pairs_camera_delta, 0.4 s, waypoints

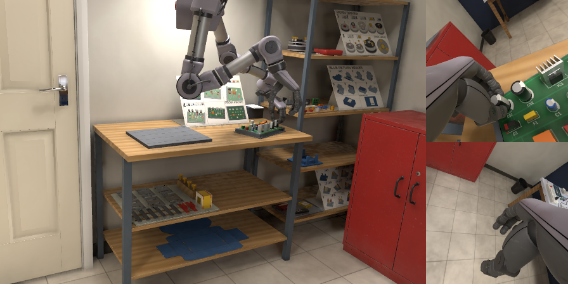R 245 -119 1507, -26 94 21, 96 25 8, 60, tips 15 9 125, 24 84 126, 5 84 125, -14 85 122, -36 84 110. L 351 -115 2331, -6 96 27, -78 -21 59, 16, tips 15 -31 124, 22 -62 125, 5 -64 125, -12 -43 56, -28 -40 51. Base. Camera 564, 6 -96 -27

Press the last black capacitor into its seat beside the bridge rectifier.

R: position x=+0 y=+0 z=+0 grip=+1 thumb thumb_x=+0 thumb_y=+0 thumb_z=+0 index index_x=+0 index_y=+0 index_z=+0 middle middle_x=+0 middle_y=-1 middle_z=+0 ring ring_x=+0 ring_y=+1 ring_z=+0 little little_x=+0 little_y=+0 little_z=+0 | L: position x=-2 y=+6 z=+0 rotation rx=+0.0 ry=+0.0 rz=+0.2 grip=-15 thumb thumb_x=+3 thumb_y=-25 thumb_z=-9 index index_x=-1 index_y=+13 index_z=-5 middle middle_x=+0 middle_y=+10 middle_z=-4 ring ring_x=+0 ring_y=+0 ring_z=+0 little little_x=+0 little_y=+1 little_z=+1 | base forward=+0 left=+0 turn_left=+0.0
